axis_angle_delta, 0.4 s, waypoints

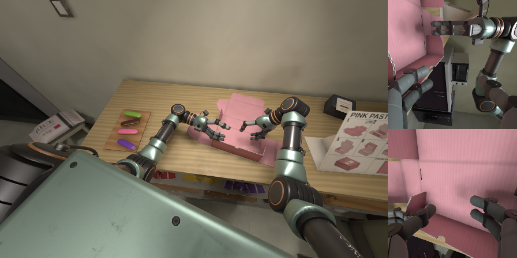R 586 -51 86, -7 45 -89, 13 -88 -46, 52, tips 0 -33 144, 12 35 145, -12 36 146. L 506 55 132, 1 -99 -12, -3 -12 99, 73, tips 0 49 146, 12 -43 147, -12 -38 148. Base. Camera 115 30 697, 52 23 -82, 41 -91 0

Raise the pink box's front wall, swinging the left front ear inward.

right position: 4.2 -3.3 1.9; rotation: -0.97 -0.26 -0.02 13.1; gripper: 5.4; thumb: 0.0 -0.3 -1.1; index: 0.0 -0.1 -1.2; middle: 0.0 -0.1 -1.3
left position: -0.5 0.0 -1.6; rotation: -0.47 0.88 0.05 2.0; gripper: 9.7; thumb: 0.0 0.0 0.0; index: 0.0 -2.1 -0.4; middle: 0.0 -2.8 -0.5
base: 0.0 0.0 0.0
